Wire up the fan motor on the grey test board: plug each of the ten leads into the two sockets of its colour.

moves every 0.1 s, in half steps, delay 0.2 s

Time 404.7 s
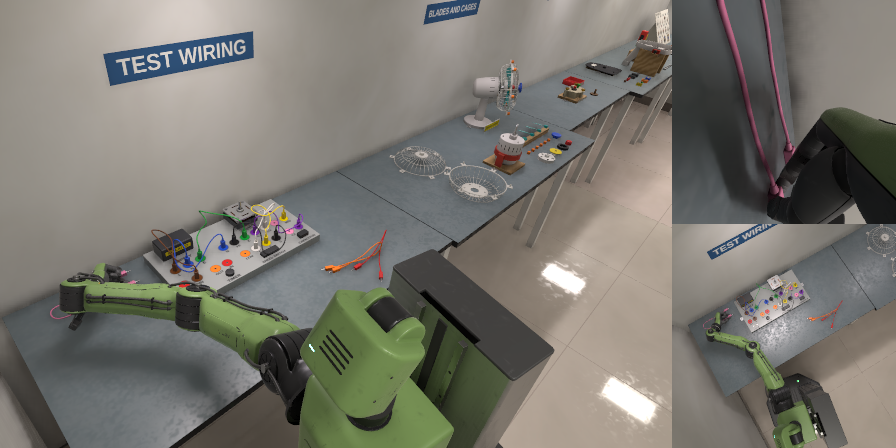C538 R370738476555563555429500571000t515534624i516555625m506544565r490541557e435700425

R500474498504500501500m500501499r500502499
R501444496507502504500
R500414492511504507500
R501396486514504510500
R503386478517504515500
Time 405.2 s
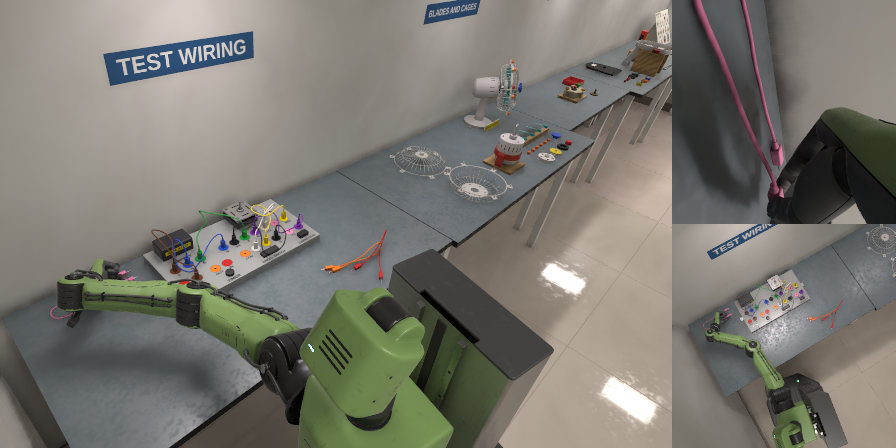C538 R370732475554562556430497571001t515534624i516555625m506545563r490543556e435698427

R503382470517502516500
R502380466516498518500
R501382463518496521500
R499384461517492525500
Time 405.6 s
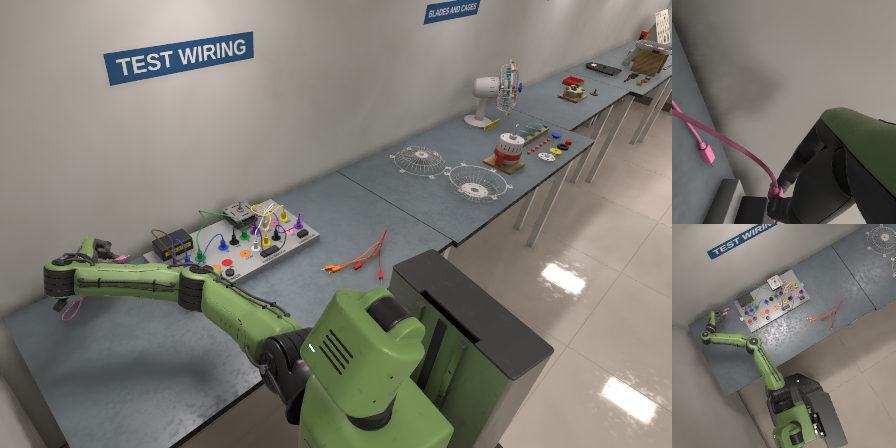C538 R370708471549561562432482571001t515534624i516555625m506545563r490543556e436689431

R497384460516488527500
R496384458517486531500
R497386456517484533500
R498390450514482534500
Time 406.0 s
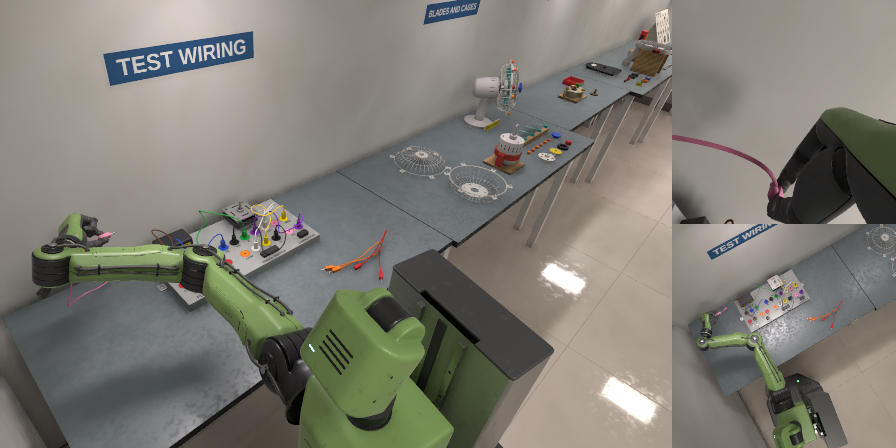C538 R369681463533560573433460563001t515534624i516555625m506545563r490543556e438677435

R502392443514480536500
R506400434513476540500
R509410424510472542500
R512426408508466541500t505527488
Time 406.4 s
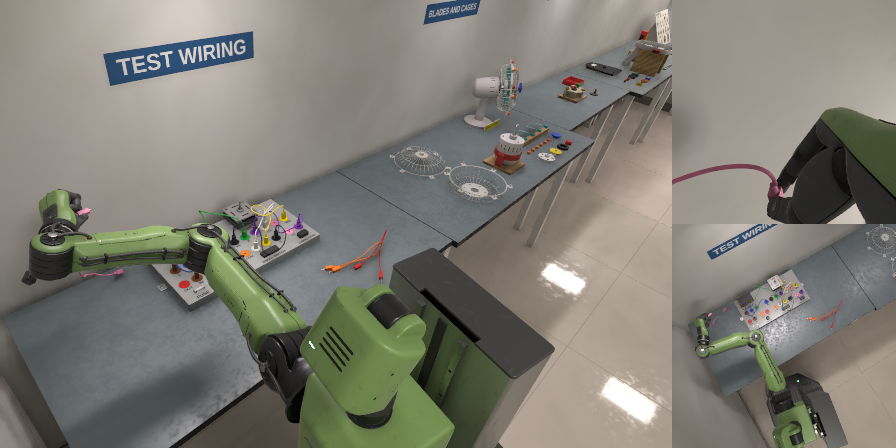C538 R368656452506556582440436548001t515534624i516555625m506545563r490543556e440664438

R515446399504462540500
R518470395501462537500
R519490400498462533500
R519502414496466524500
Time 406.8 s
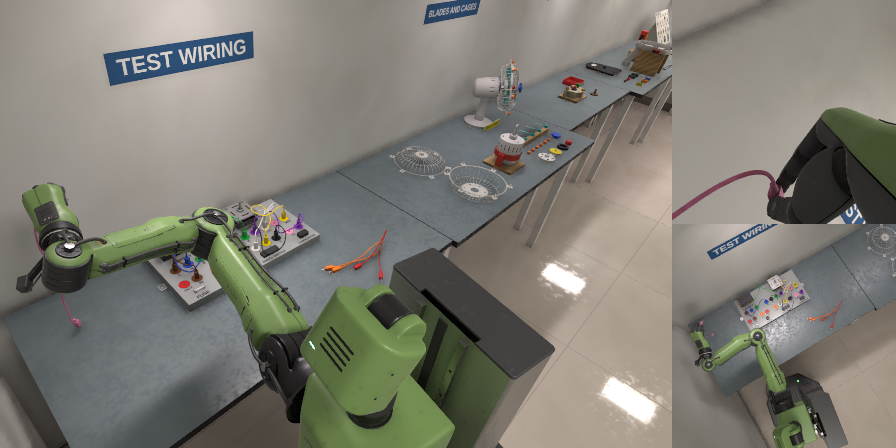C538 R369640432469548582453417530001t515534624i516555625m506545563r490543556e443656439

R518508434494474517500
R511508466496486509500
hold
hold
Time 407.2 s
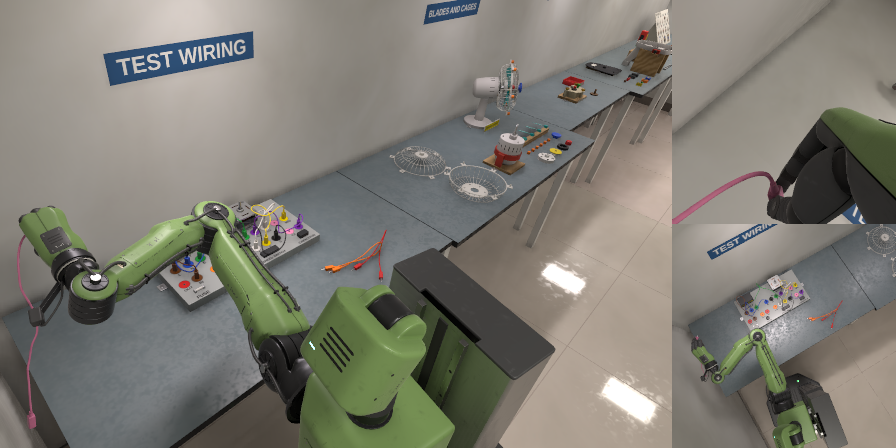C538 R372639413441541570464409523000t515535624i516555625m506545563r490543556e444652439

hold
hold
hold
hold
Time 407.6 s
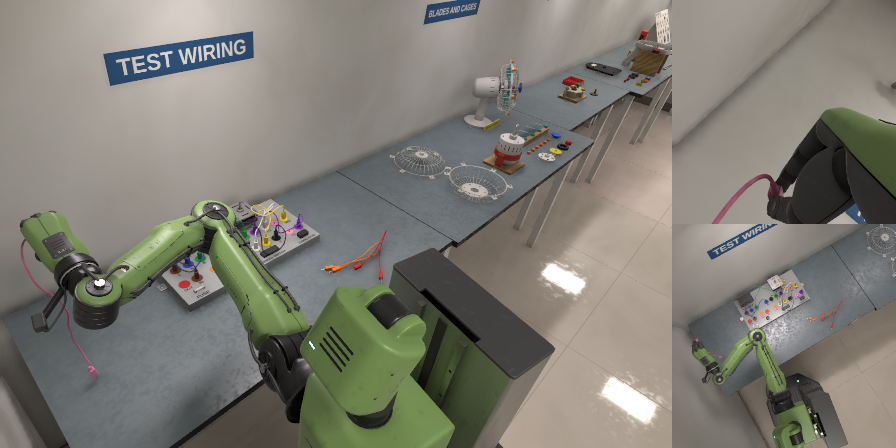C538 R372639411439540569465409522000t515535624i516555625m506545563r490543556e444652439

hold
hold
hold
hold
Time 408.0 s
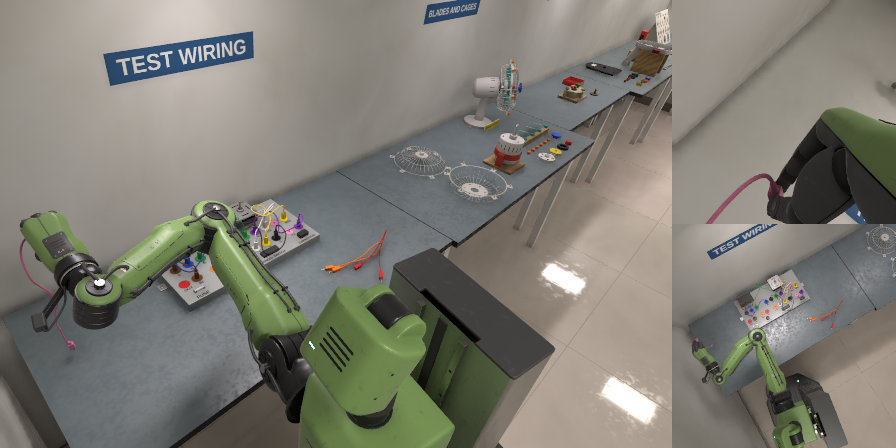C538 R372639411440541569465409523000t515535624i516555625m506545563r490543556e444652439

hold
hold
hold
B498500500
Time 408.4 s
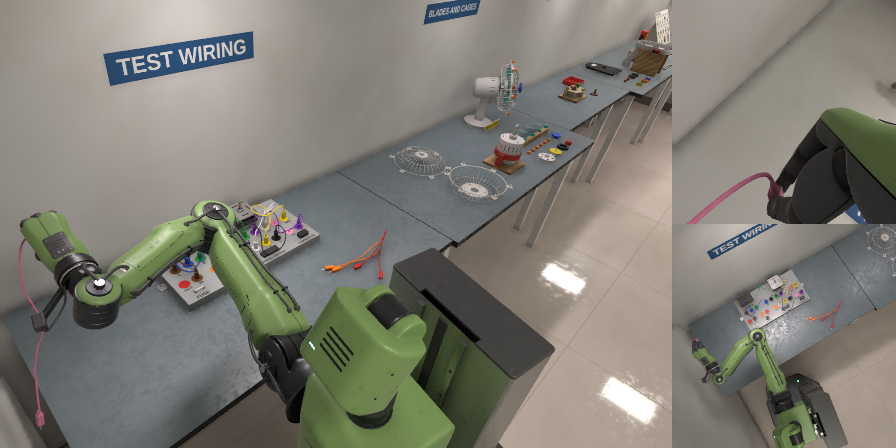C538 R372639411440541569465409523000t515535624i516555625m506545563r490543556e444652439

B492500500
B485500500
B478500500
B471500501
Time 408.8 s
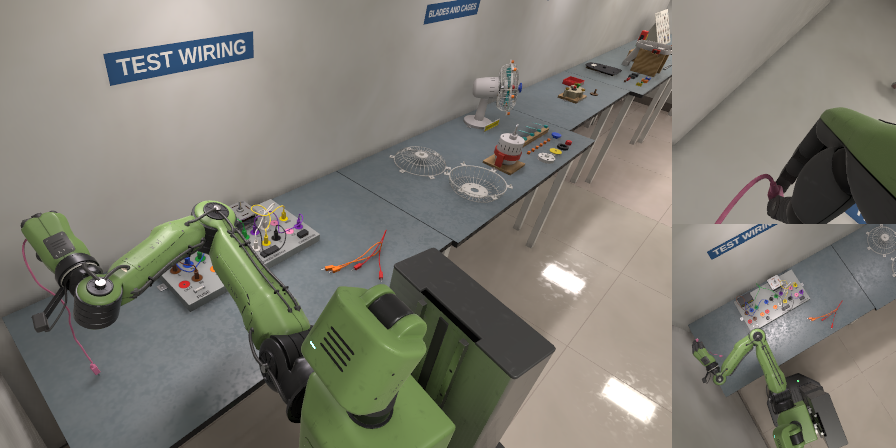C538 R373639412440541569465409522000t515535624i516555625m506545563r490543556e445652439

B464500501
B458500501
B453500501
B448500501
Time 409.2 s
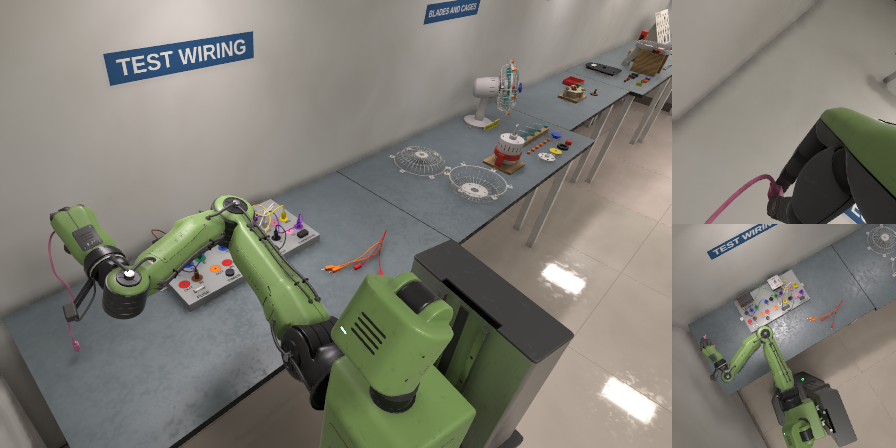C538 R383639418439541569465409522000t515535624i516555625m506545563r490543556e455652446

R502500500500498500500 B443500501
B438500501
R502498500 B435500502
B433500502
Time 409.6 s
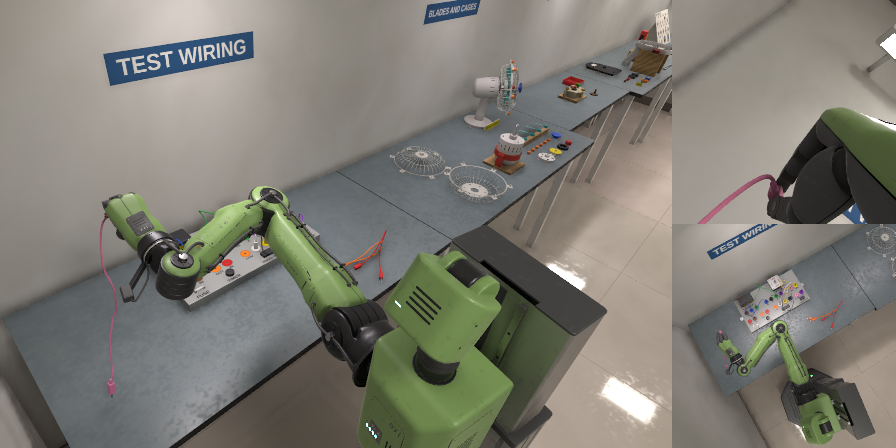C538 R401639431439541568464409522000t515535624i516555625m506545563r490543556e473653459

B431500502
B429500502
B429500502
B429500502
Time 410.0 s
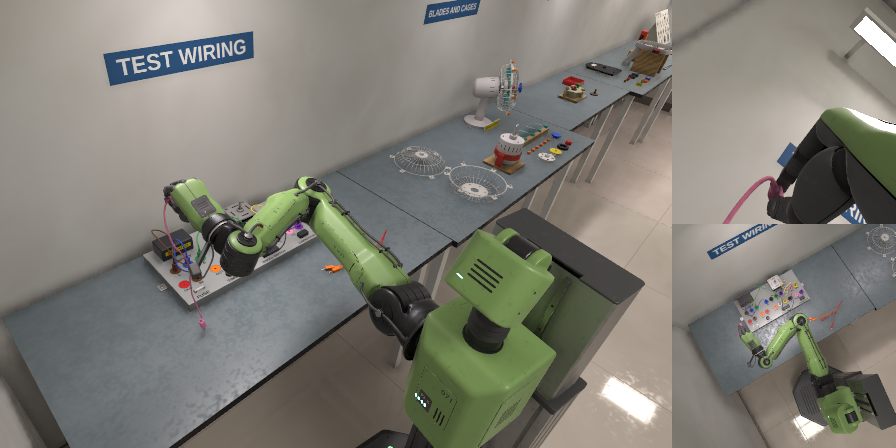C538 R426639447438540567464409522000t515535624i516555625m506545563r490543556e497654475

B431500502
B432500502
B434500501
B437500501
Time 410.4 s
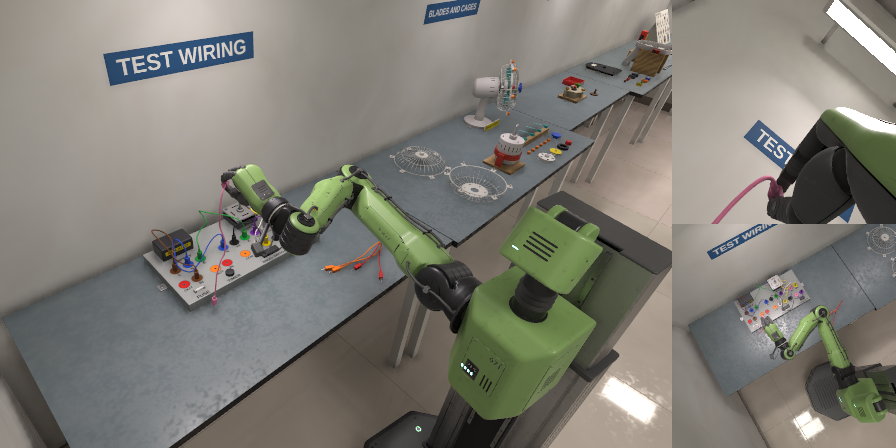C538 R451639464438540567464409522000t515535624i516555625m506545563r490543556e523654492

B440500501
B444500502
B450500502
B455500501
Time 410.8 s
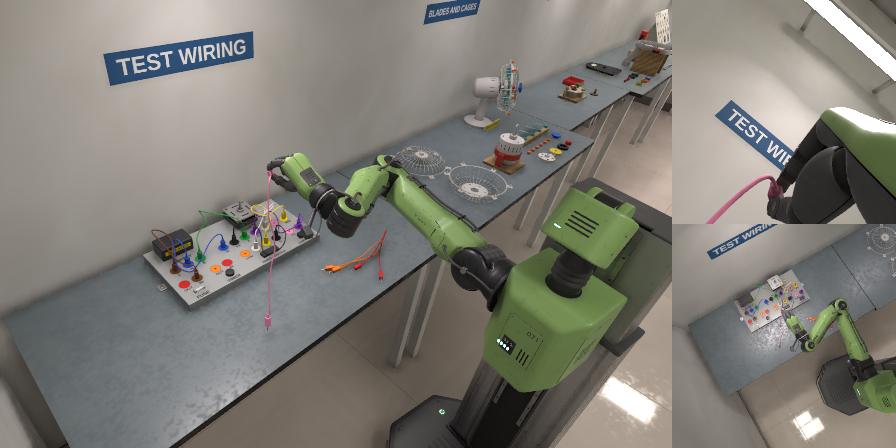C538 R474639480438540567464409521000t515535624i516555625m506545563r490543556e545654508

B461500501
B467500501
B473500501
Rt506526489 B480500500
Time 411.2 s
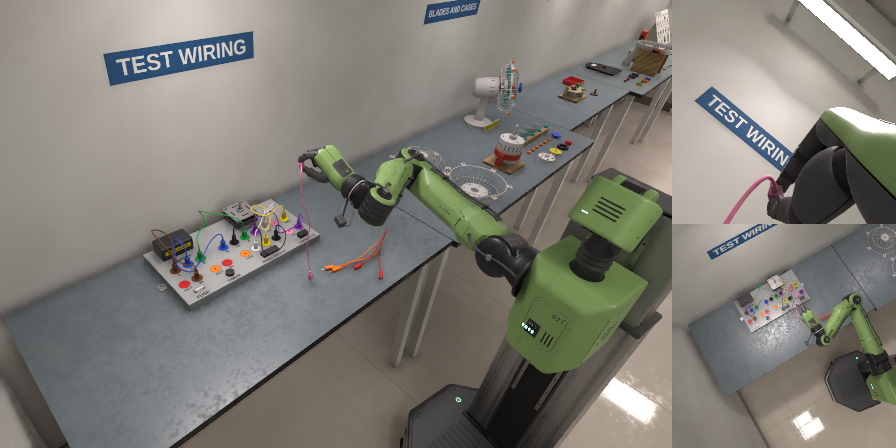C538 R491639491437540567464409521000t515535624i516555625m506545563r490543556e562654520

B487500500
hold
hold
hold
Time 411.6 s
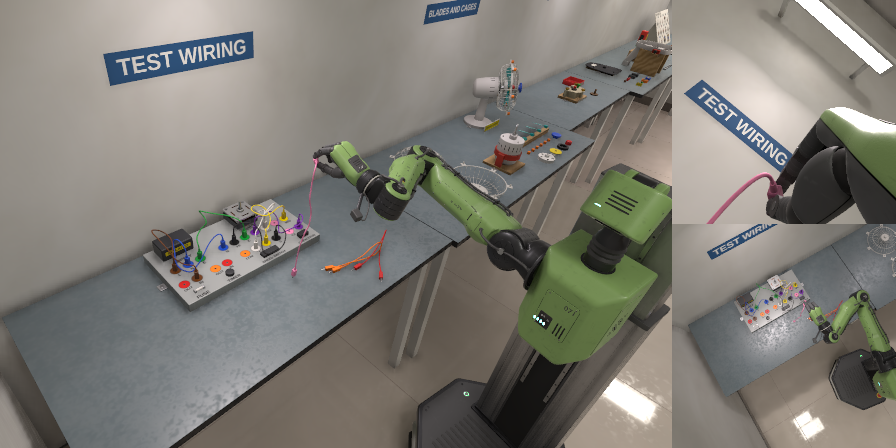C538 R499639496437540566464409521001t517534624i516555625m506545563r490543556e569654525

hold
Rt502527489
hold
hold
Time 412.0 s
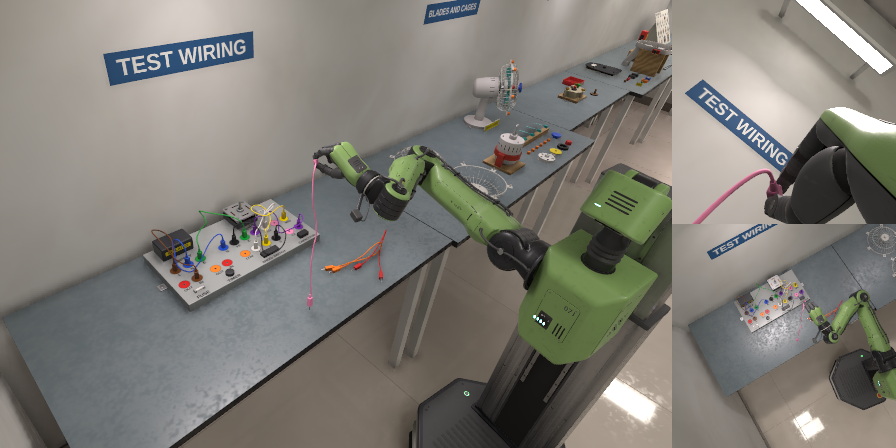C538 R498639496437540566464409521001t518534624i516555625m506545563r490543556e569654525

hold
hold
hold
hold
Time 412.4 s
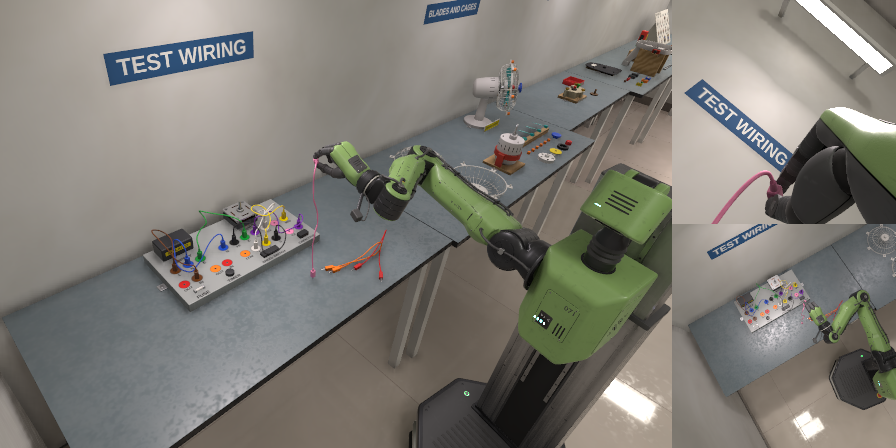C538 R498639496437540567464409521001t517534624i516555625m506545563r490543556e569654525

hold
hold
hold
hold
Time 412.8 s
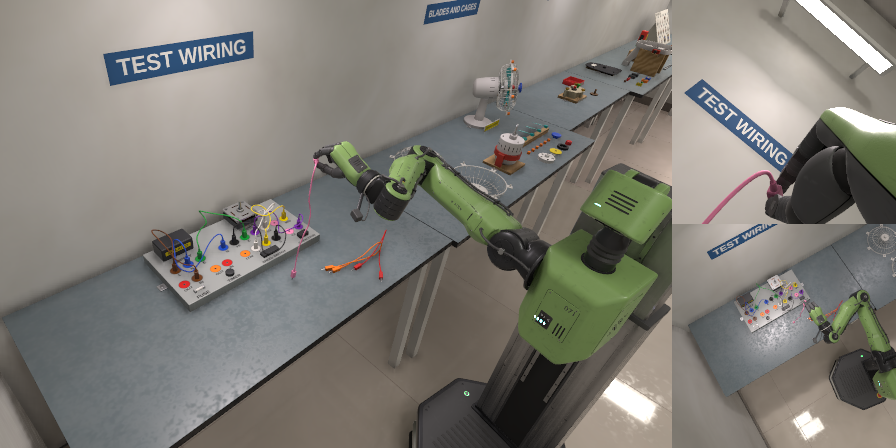C538 R498639496437540567464409521001t517534624i516555625m506545563r490543556e569654525

hold
hold
hold
hold
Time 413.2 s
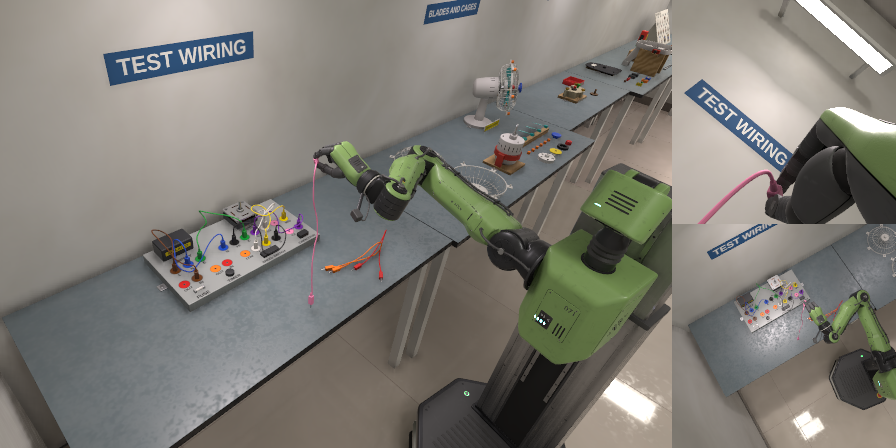C538 R498639496437540567464409521001t517534624i516555625m506545563r490543556e569654525

R499500496500498500500
R495502478502488500500
R488502456502476500500t501527489
R478504433503462503500
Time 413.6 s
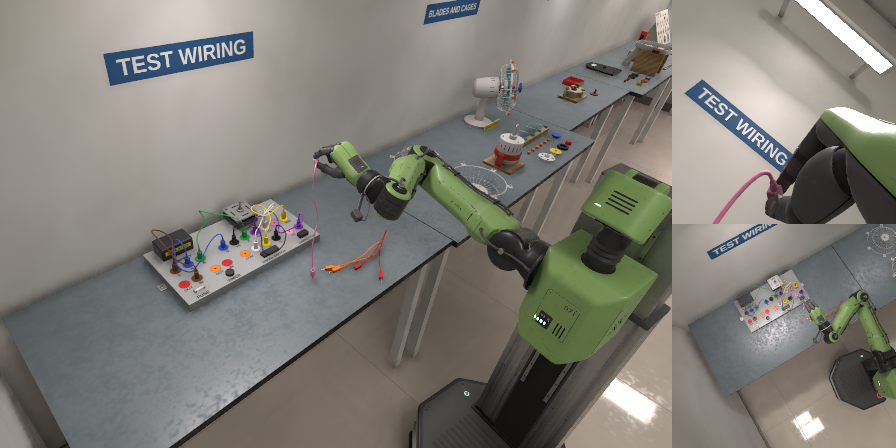C538 R498639496437540566464409521001t517534624i516555625m506545563r490543556e569654525

R470504414503450503500
R466502405501444502500
R462502404501442504500
R459504409500444502500
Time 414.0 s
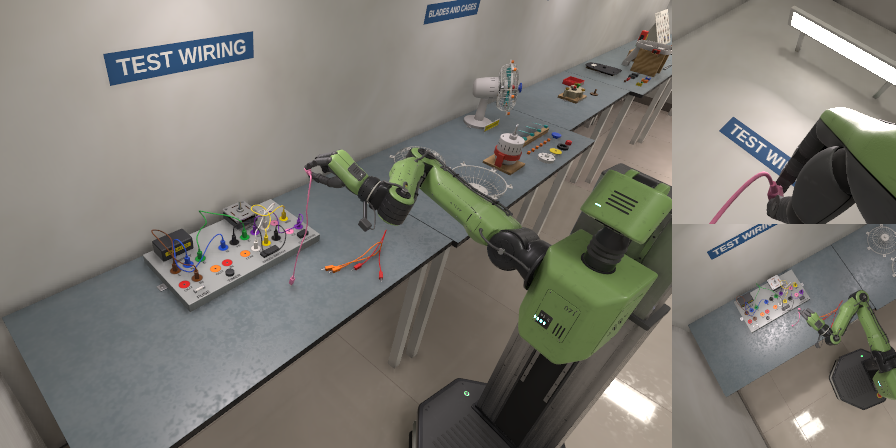C538 R493640481421538548461408508001t515534624i516555625m506545563r490543556e568657525

R459506418498448501500e494518499
R463510435496456499500e498512500
R470510447498462500500e493518496
R473510458496468499500e495522497
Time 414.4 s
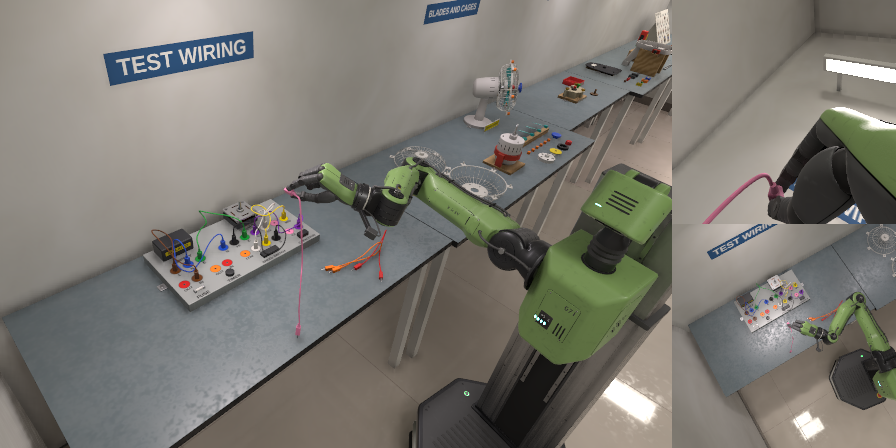C538 R484641461408537512462408493001t514534624i516555625m506545563r490543556e567662525

R475512467497472497500t505527488
R479514470497474497500
R480516472497474497500
R479518476497474495500
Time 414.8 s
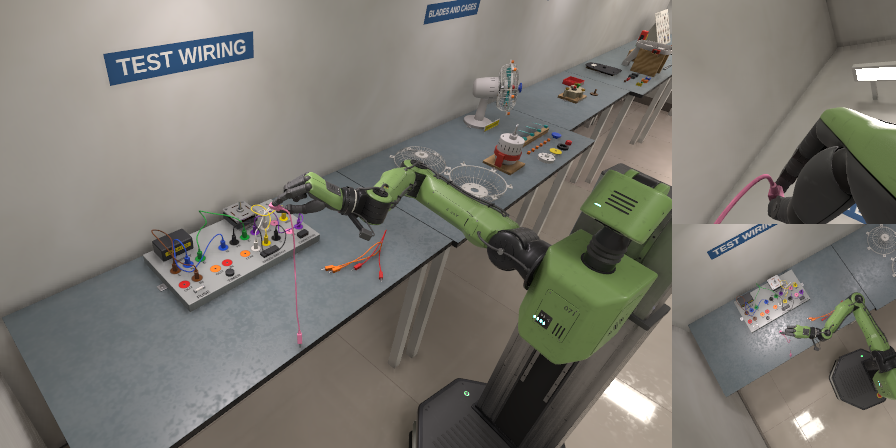C538 R478644451408538488463408485000t514534624i516555625m506545563r490543556e566665524

R480520481497476495500
R483518485497476495500
R484520488497476495500
R486520490495478495500
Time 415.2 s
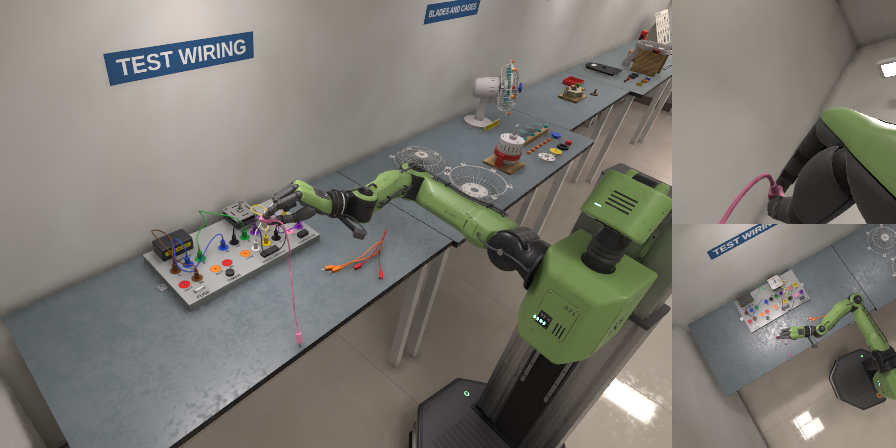C538 R474648445414541470464409481000t515535624i516555626m506545563r490543556e565668524

R487522495495478495500
R488522499498478493500
R489522501498480493500
R493522504498480493500
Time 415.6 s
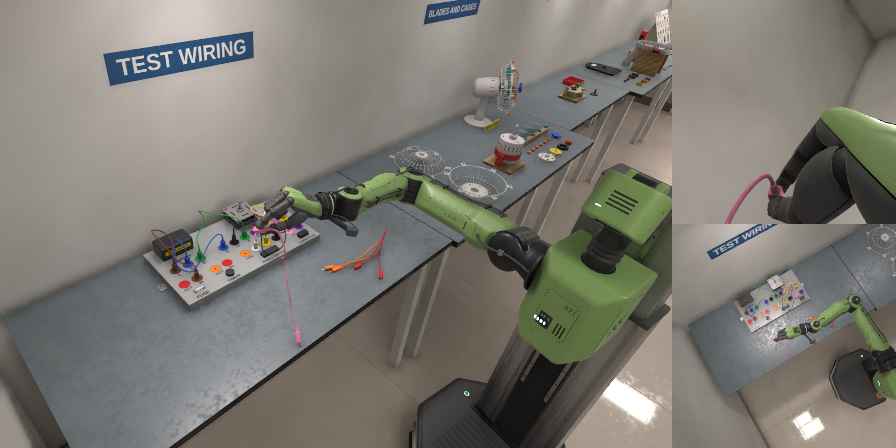C538 R470653442422543454464410477000t515535624i516555626m506545563r490543556e565671523

R492524506496480493500
R495524511496480493500
R497524514498480491500
R498522516498480491500
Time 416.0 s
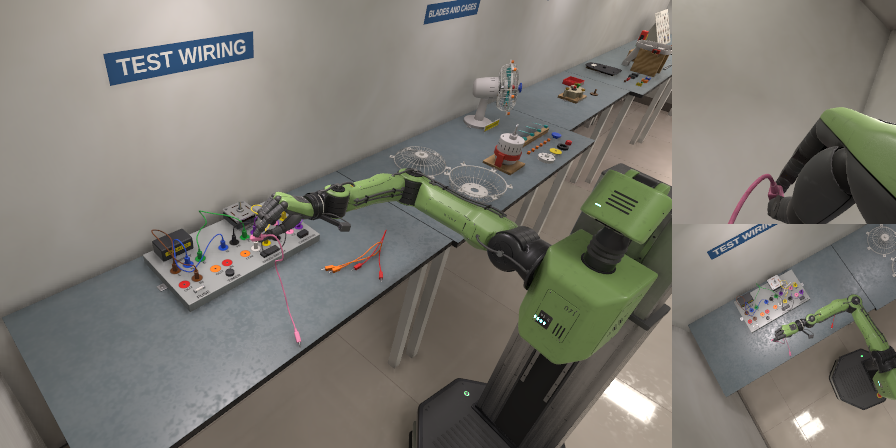C538 R469658443433545441463411473000t515535624i516555626m506545563r490543556e565672523

R501522519498480491500
R502526523499480489500
R503528530499480489500
R507532539499478487500
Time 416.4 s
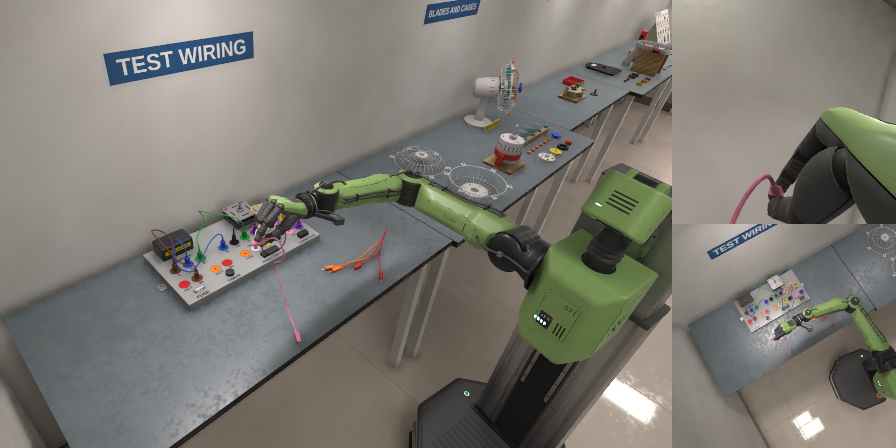C538 R469664446446548431462413469000t515535624i516555626m506545563r490543556e565673523

R513534548498476483500
R516536560499476479500t506526489
R522538567501476478500
R524540576502480476500
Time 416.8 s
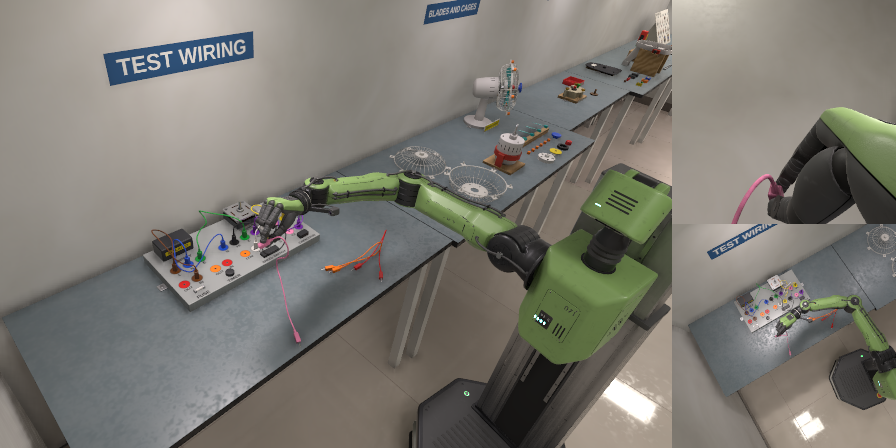C538 R471671454463552423459416464000t515535624i516555626m506545563r490543556e565673523

R526538585503484472500
R527536591506488467500
R526534595509494465500
R519534597510504461500
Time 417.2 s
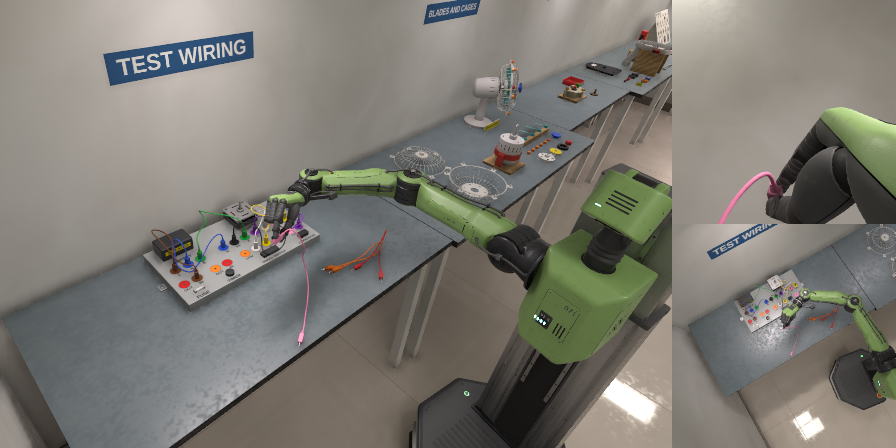C538 R477680471485557419450425457001t517534624i516555625m506545563r490543556e565671524

R512534600510512459500
R506532602509522457500
R499532605509532457500
R492532605510540461500
